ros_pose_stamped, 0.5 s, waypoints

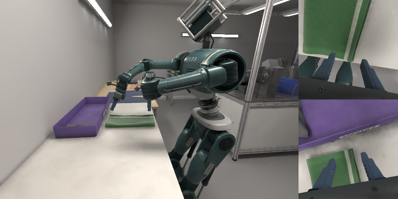R 557 -139 938, 41 -5 -91, -9 -100 1, 54. L 319 -114 935, 1 1 -100, -7 -100 -1, 54. Base. Camera 433 793 1276, -12 -95 -30, -99 12 1
right_pose: {position: {x: 0.5565, y: -0.1386, z: 0.9380}, orientation: {x: 0.977, y: -0.042, z: 0.210, w: 0.014}}
right_gripper: {position: 0.0538}
left_pose: {position: {x: 0.3191, y: -0.1144, z: 0.9345}, orientation: {x: -0.999, y: 0.034, z: -0.004, w: 0.005}}
left_gripper: {position: 0.0540}
base: {forward: 0.0000, left: 0.0000, turn_left: 0.000}

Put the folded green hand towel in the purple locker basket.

right_pose: {position: {x: 0.5593, y: -0.1352, z: 0.8812}, orientation: {x: 0.977, y: -0.030, z: 0.210, w: 0.011}}
left_pose: {position: {x: 0.3154, y: -0.1152, z: 0.8768}, orientation: {x: -1.000, y: 0.024, z: -0.002, w: 0.005}}
